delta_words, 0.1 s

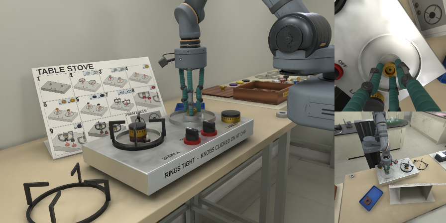R 69 250 907, 0 100 0, -76 0 65, 31. Camera 356, -1 27 96, 100 5 0

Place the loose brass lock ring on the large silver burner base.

R down 1 cw 28 close 31
